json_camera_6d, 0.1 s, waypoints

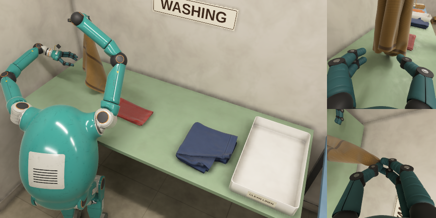R -460 -516 1748, -4 -19 98, 2 -98 -19, 0, tips 0 -5 146, 12 6 147, -12 0 147. L -616 -327 1981, 92 32 24, -3 66 -75, 69, tips 0 44 145, 12 -42 146, -12 -43 147. Base. Camera 1297, 3 -75 -66
{"right": {"position": [-0.460, -0.516, 1.748], "rotation": [-0.999, -0.012, -0.042, 0.020, -0.982, -0.187], "gripper": 0.000, "thumb": [0.000, -0.005, 0.146], "index": [0.012, 0.006, 0.147], "middle": [-0.012, 0.000, 0.147]}, "left": {"position": [-0.616, -0.327, 1.981], "rotation": [0.398, -0.683, -0.612, -0.031, 0.657, -0.753], "gripper": 0.069, "thumb": [0.000, 0.044, 0.145], "index": [0.012, -0.042, 0.146], "middle": [-0.012, -0.043, 0.147]}, "base": [0.000, 0.000, 0.000]}

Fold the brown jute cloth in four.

{"right": {"position": [-0.461, -0.516, 1.746], "rotation": [-0.999, -0.012, -0.043, 0.020, -0.982, -0.190], "gripper": 0.000, "thumb": [0.000, 0.011, 0.137], "index": [0.012, -0.007, 0.141], "middle": [-0.012, -0.011, 0.141]}, "left": {"position": [-0.617, -0.327, 1.981], "rotation": [0.398, -0.684, -0.611, -0.024, 0.658, -0.752], "gripper": 0.069, "thumb": [0.000, 0.044, 0.145], "index": [0.012, -0.043, 0.146], "middle": [-0.012, -0.043, 0.147]}, "base": [0.000, 0.000, 0.000]}
